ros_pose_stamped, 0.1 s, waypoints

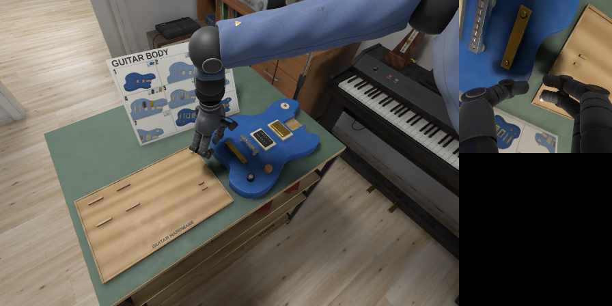R 773 -102 75, -1 0 -100, -52 85 1, 21, tips 0 -23 159, 15 21 160, -15 21 160. Base. Camera 328 86 699, 51 -30 -81, -44 -90 5
pose: {position: {x: 0.7727, y: -0.1018, z: 0.0755}, orientation: {x: 0.270, y: -0.963, z: -0.001, w: 0.007}}
gripper: {position: 0.0213}
thumb: {thumb_x: 0.0000, thumb_y: -0.0227, thumb_z: 0.1586}
index: {index_x: 0.0152, index_y: 0.0210, index_z: 0.1603}
middle: {middle_x: -0.0152, middle_y: 0.0213, middle_z: 0.1602}
base: {forward: 0.0000, left: 0.0000, turn_left: 0.000}

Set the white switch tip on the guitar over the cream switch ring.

pose: {position: {x: 0.8183, y: -0.0567, z: 0.0611}, orientation: {x: 0.062, y: -0.998, z: 0.000, w: -0.001}}
gripper: {position: 0.0215}
thumb: {thumb_x: 0.0000, thumb_y: -0.0223, thumb_z: 0.1586}
index: {index_x: 0.0152, index_y: 0.0204, index_z: 0.1602}
middle: {middle_x: -0.0152, middle_y: 0.0214, middle_z: 0.1602}
base: {forward: 0.0000, left: 0.0000, turn_left: -0.001}
